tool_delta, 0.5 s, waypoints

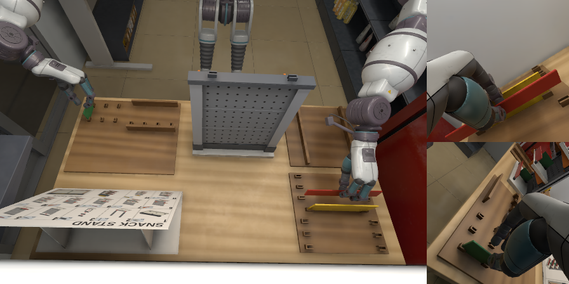R -447 691 519, 2 96 -26, 100 -3 -1, 15, tips 22 40 153, 30 76 155, 6 76 155. L 444 692 198, 0 93 -36, 2 36 93, 0, tips 21 -48 153, 29 -67 154, 5 -68 154. Base. Camera 1639, 4 89 46, 100 -4 0

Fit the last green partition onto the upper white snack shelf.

R501500500500500500499t500500500i500500500m500500500 L515563326488499500500t502483494i500510496m501505497 B500500500
